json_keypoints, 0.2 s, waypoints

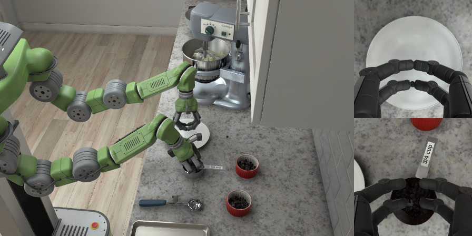R 717 10 45, 47 15 -87, 31 -95 0, 19, tips 19 -18 131, 18 18 131, -18 18 131, -18 -18 131. L 658 201 48, 4 -24 -97, -98 -18 0, 0, tips 18 6 132, 18 -6 133, -18 -11 131, -18 10 131. Camera 793 -962 1136, -11 74 -66, 99 12 -3
{"right": {"points": [659.7, -8.5, 148.9, 710.6, 28.5, 44.9, 722.7, -8.8, 44.9], "thumb": [18.8, -17.6, 131.1], "index": [18.4, 17.6, 130.7], "middle": [-18.4, 18.1, 130.6], "ring": [-18.4, -17.9, 130.9]}, "left": {"points": [653.1, 229.4, 164.9, 648.0, 199.3, 48.4, 667.6, 202.9, 48.3], "thumb": [18.4, 6.3, 132.1], "index": [18.4, -5.6, 132.5], "middle": [-18.4, -10.7, 131.0], "ring": [-18.4, 9.6, 131.3]}}

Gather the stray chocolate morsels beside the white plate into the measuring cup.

{"right": {"points": [658.6, -10.5, 159.0, 709.4, 26.8, 55.0, 721.7, -11.0, 55.1], "thumb": [18.8, -17.4, 131.2], "index": [18.4, 17.4, 130.5], "middle": [-18.4, 17.4, 130.8], "ring": [-18.4, -17.8, 130.9]}, "left": {"points": [653.2, 227.7, 165.9, 647.9, 197.5, 49.4, 667.9, 201.2, 49.3], "thumb": [18.4, 3.4, 129.9], "index": [18.4, 0.1, 129.4], "middle": [-18.4, -6.9, 129.3], "ring": [-18.4, 5.7, 129.5]}}
